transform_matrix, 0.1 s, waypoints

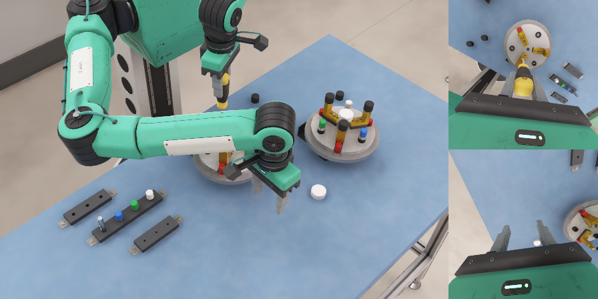R 695 -241 223, 0 0 -100, -100 0 0, 56. L 408 -121 265, 0 1 -100, 42 -91 -1, 31. Base. Camera 1135 -741 1116, -50 43 -75, 66 75 0
right matrix: -0.001 -1.000 0.004 0.695 -1.000 0.001 0.002 -0.241 -0.002 -0.004 -1.000 0.223; gripper: 0.056
left matrix: 0.906 0.424 0.001 0.408 0.424 -0.905 0.012 -0.121 0.007 -0.011 -1.000 0.265; gripper: 0.031
base: 0.000 0.000 0.000

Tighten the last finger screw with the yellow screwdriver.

right matrix: -0.001 -1.000 0.003 0.695 -1.000 0.001 0.016 -0.241 -0.016 -0.003 -1.000 0.222
left matrix: 0.879 -0.477 -0.002 0.410 -0.477 -0.879 0.009 -0.124 -0.006 -0.007 -1.000 0.260; gripper: 0.000
base: 0.000 -0.001 0.000
